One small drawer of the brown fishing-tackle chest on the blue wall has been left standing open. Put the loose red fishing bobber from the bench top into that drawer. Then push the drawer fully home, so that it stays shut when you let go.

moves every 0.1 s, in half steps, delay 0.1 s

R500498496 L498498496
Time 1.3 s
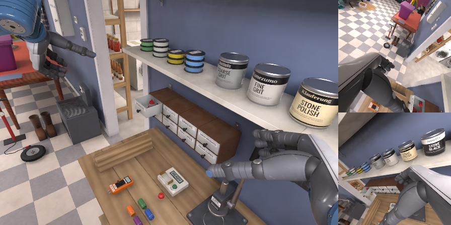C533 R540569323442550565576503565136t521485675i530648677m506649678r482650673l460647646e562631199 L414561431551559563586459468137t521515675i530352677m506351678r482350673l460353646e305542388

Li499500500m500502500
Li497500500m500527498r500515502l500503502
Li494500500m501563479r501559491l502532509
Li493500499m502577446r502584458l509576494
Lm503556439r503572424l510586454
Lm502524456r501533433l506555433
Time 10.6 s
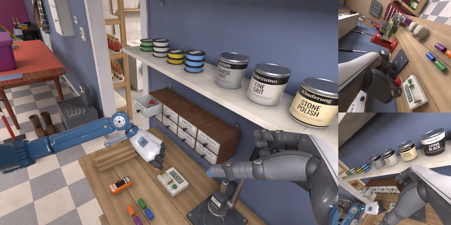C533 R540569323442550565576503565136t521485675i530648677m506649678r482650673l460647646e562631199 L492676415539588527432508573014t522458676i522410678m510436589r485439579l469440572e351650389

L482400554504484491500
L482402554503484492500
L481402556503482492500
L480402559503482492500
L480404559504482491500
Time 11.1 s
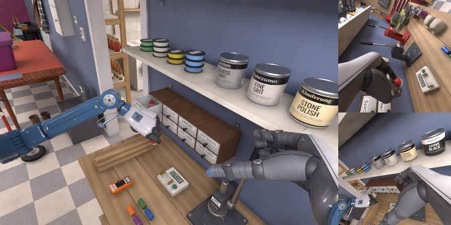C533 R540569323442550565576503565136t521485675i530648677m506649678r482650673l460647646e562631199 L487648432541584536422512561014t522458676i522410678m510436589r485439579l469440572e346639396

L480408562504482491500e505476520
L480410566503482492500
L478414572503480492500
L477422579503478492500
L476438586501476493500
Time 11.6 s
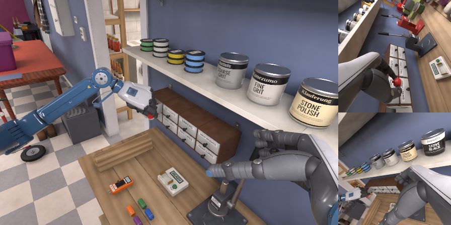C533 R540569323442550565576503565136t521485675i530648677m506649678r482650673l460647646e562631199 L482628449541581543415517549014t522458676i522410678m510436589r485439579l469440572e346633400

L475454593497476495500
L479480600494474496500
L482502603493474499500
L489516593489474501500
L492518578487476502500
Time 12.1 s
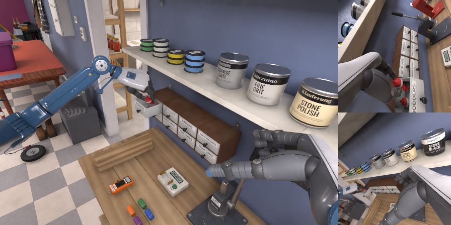C533 R540569323442550565576503565136t521485675i530648677m506649678r482650673l460647646e562631199 L476622477532583545406522526014t522458676i522410678m510436589r485439579l469440572e350627405

L497518555490480503500
L498514537493486504500
L501506515496492502500
hold
L499498494
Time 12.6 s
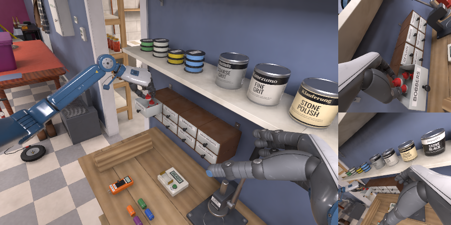C533 R540569323442550565576503565136t521485675i530648677m506649678r482650673l460647646e562631199 L475626487526587542404522514014t522458676i522410678m510436589r485439579l469440572e354626407

hold
hold
hold
L502498495
L501498493
hold
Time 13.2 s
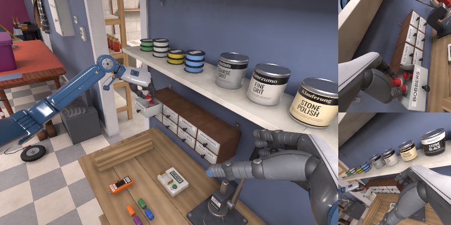C533 R540569323442550565576503565136t521485675i530648677m506649678r482650673l460647646e562631199 L475626486526587542404522514014t522458676i522410678m510436589r485439579l469440572e354626407

hold
hold
L501506497496500506500
L501516502490500512500
L504530504485502519500
L504538507483502524500
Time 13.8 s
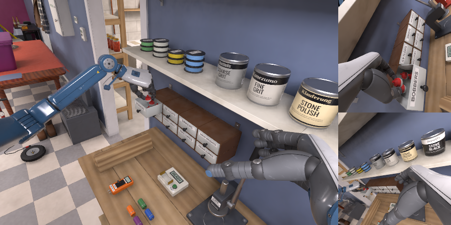C533 R540569323442550565576503565136t521485675i530648677m506649678r482650673l460647646e562631199 L475629487521590538402517514014t522458676i522410678m510436589r485439579l469440572e358624409

L504538504484500522500
L504530503487500518500
L502524499491500513500
L502514499496500509500t501491498i501509498
L501506497t500497499i500503499
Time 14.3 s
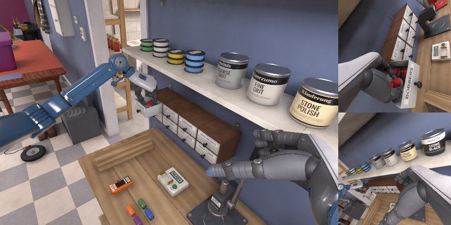C533 R540569323442550565576503565136t521485675i530648677m506649678r482650673l460647646e562631199 L475639488506596526401503513014t522458676i522410678m510436589r485439579l469440572e367621412

L498500496498500501500t500501500i500499500
hold
Lt500501500i500499500
Lt500501500
Lt500503500i500497500
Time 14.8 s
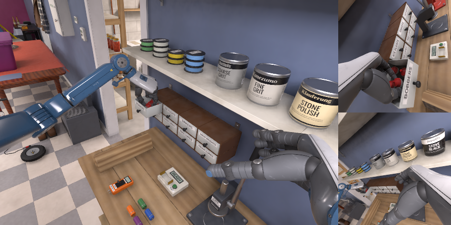C533 R540569323442550565576503565136t521485675i530648677m506649678r482650673l460647646e562631199 L475639488505597525401502513017t521459676i522408678m510436589r485439579l469440572e368621412

L500496496t500504500i500497500
Lt500503500
Lr501500500l499500500
Lm500501502r501501502l500501502
Ll500501502
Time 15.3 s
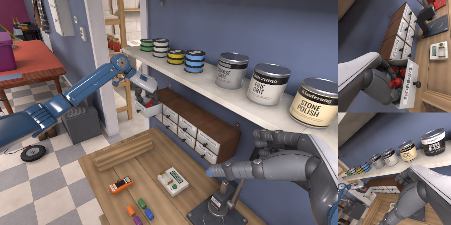C533 R540569323442550565576503565136t521485675i530648677m506649678r482650673l460647646e562631199 L475639488505597525401502513021t521463676i522405678m510436590r486439580l468441572e368621412

Lm500501502
Lm500500502r499500500l501500500
Lr499500500l501500500
L500496496502500499500
L497482495506500495500m500499501
L494466492510500488500
L490442489516500478500i500499500m500500503r500502504l500501502e469516487
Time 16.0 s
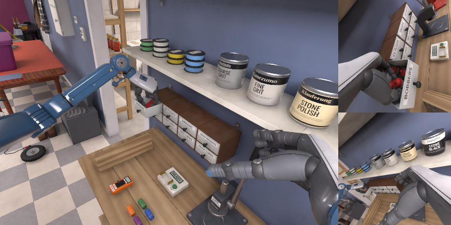C533 R540569323442550565576503565136t521485675i530648677m506649678r482650673l460647646e562631199 L475637488508596528401504513021t521463676i522404678m510437592r486440581l469441574e364621411

L486432485520500472500t500499500i499501500m499501513r500503513l502503511e453516483
L473438478519500470500t500496500i499504500e428510478
L463452471515502472500r500501508e429520471
L452472466512504474500i500505500l500500502e452554457
L445488463507504479500t500497500i501505500m500500501e478586444
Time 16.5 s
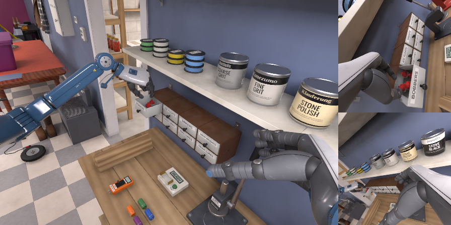C533 R540569323442550565576503565136t521485675i530648677m506649678r482650673l460647646e562631199 L470623484529586542405525516016t521460676i521407678m509438605r486443594l470444584e347628404

L440500461505504479500i501505500e499600436
L437510460505506479500t500497500i501506500e499598427
L432526458506508477500t500497500i500505500e488592419
L442546469504506478500t500497500i500505500e475572423
L463562485503506479500t500497500i500505500e486558436
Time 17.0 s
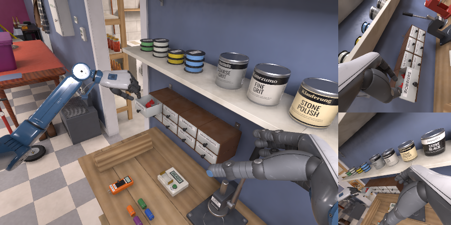C533 R540569323442550565576503565136t521485675i530648677m506649678r482650673l460647646e562631199 L455625475549574546413543524008t522456676i522415678m509438606r486443594l470444585e342652383

L494562505503504483500t500497500i501505500
L519552520501504488500t500497500i501506500
L533532526502502495500t500497500i501506500
L536512527t499497500i500506500
L541500529500500500500t499496501i500504500
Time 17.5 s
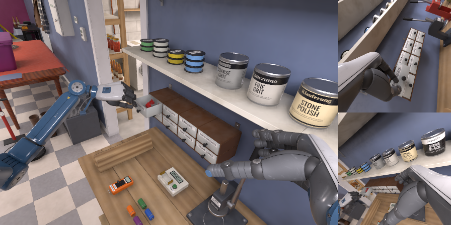C533 R540569323442550565576503565136t521485675i530648677m506649678r482650673l460647646e562631199 L457637478559567546419553527000t522451676i524424678m509438606r486443594l470444585e347658379

L548494534
L556496539t500495500
L560496544t500493500e564482539
L556496541
L548496534
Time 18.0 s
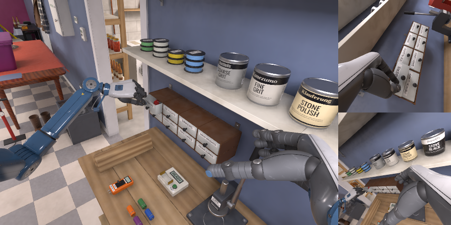C533 R540569323442550565576503565136t521485675i530648677m506649678r482650673l460647646e562631199 L469637488559567545419552527000t521446677i524427678m509438606r486443594l470444585e357654387

L538496526t501496498i501503499m500500499r500500499l501500499
L529494517i501503499m500500498r500500498
L519494511l500500498
Lt500493498i499499500m500500496r500499496l500499497
L509500509i499497501m500500495r500500496l500499497
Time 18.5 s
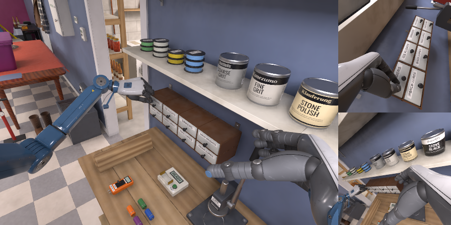C533 R539568322442550565576503565136t521485675i530648677m506649678r482650673l460647646e562631199 L477637493559567545419552527000t521448678i525432677m509438604r486443593l470444583e365651392

Lr500500496l501499497
L509500509m500500497r500500497l501500498
L499500503t500494498i499492502m500500499r500499498
L485498492t500502498i498483503m500500502r500500502l500501502
L465496475t500510499i496472504m500500506r500499504l500502504e474516479
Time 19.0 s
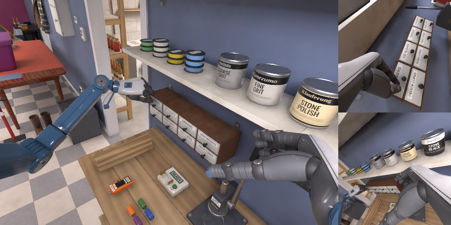C533 R540569323442550565576503565136t521485675i530648677m506649678r482650673l460647646e562631199 L477637493559567545419552527000t521448677i525431677m509438599r486442588l470444579e364651391

L443490453t500514499i497479501m500500507r500500506e454522467
L426486437t500510500i498486499m500500503r500500503l500500503e439524459
L418482430i499496499m500500501r500501502e434520457
L417486432t500500501e437518455
L424490438e444516456
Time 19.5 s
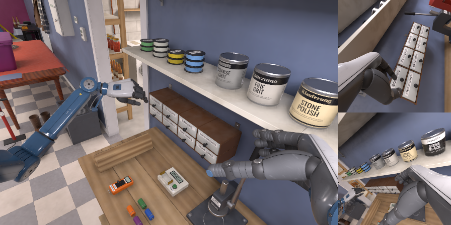C533 R539568323442550565576503565136t521485675i530648677m506649678r482650673l460647646e562631199 L461634481559566546419553527018t521461676i522406678m509438605r486443593l469445584e348657380

L439494450t500499500
L460494464t500499500i500501500l501500500
L478496478
Lt500499500
hold
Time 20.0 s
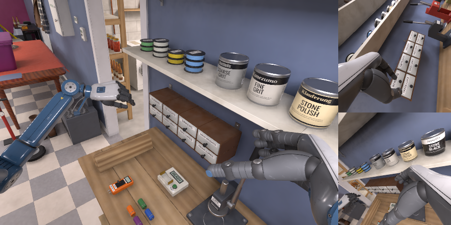C533 R540569323442550565576503565136t521485675i530648677m506649678r482650673l460647646e562631199 L450633472559566546419553527016t521459677i521406679m509438605r486443594l470445584e341659374

hold
hold
hold
L497496495
hold
hold
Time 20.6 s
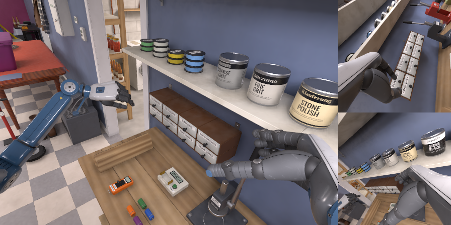C533 R540569323442550565576503565136t521485675i530648677m506649678r482650673l460647646e562631199 L449633472559567546419553527016t521459677i522406679m509438605r486443594l470445584e340659374

L500496496
hold
hold
hold
hold
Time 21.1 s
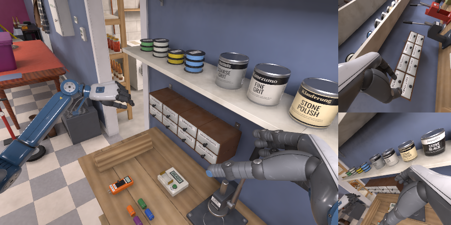C533 R540569323442550565576503565136t521485675i530648677m506649678r482650673l460647646e562631199 L449633472559567546419553527016t521459677i522406679m509438605r486443594l470445584e340659374

hold
Lm499500501
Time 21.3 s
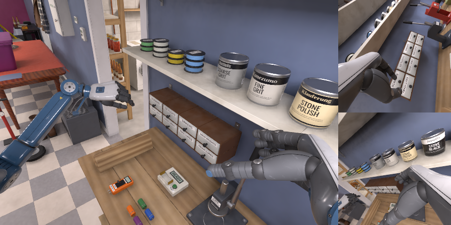C533 R540569323442550565576503565136t521485675i530648677m506649678r482650673l460647646e562631199 L449633472559567546419553527016t521459677i522406679m509438605r486443594l470445584e340659374

hold
hold
Li501500500
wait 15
Lm499500500
hold
hold
hold
Lm499500500
Li501500500
hold
hold
hold
hold
Lm499500500
hold
Li501500500
hold
Lm499500500
hold
hold
Li500499500m499500499
hold
Li500499500m499500500
Li500499500m499500500
Li501499500m498500500
hold
hold
Li500499500m499501500
Lm498501500
Li501500500
Lm498500500
hold
hold
Lm499500500
hold
hold
hold
hold
hold
hold
hold
hold
Li499501500
Lr499500500
hold
hold
hold
hold
hold
hold
hold
hold
Lr501500500
hold
hold
hold
hold
hold
Lr499500500
hold
hold
hold
hold
hold
hold
hold
Lr501500500
hold
hold
Li500501499
hold
hold
Li499500500r499500500
hold
hold
hold
hold
hold
hold
hold
hold
hold
Lr501500500
hold
hold
hold
hold
hold
Lr499500500
hold
hold
hold
hold
hold
hold
hold
hold
Lr501500500
hold
hold
hold
hold
hold
hold
Lr499500500
hold
hold
hold
hold
hold
hold
hold
hold
Lr501500500
hold
hold
hold
hold
hold
hold
Lr499500500
hold
hold
hold
hold
hold
hold
hold
hold
Lr501500500
done
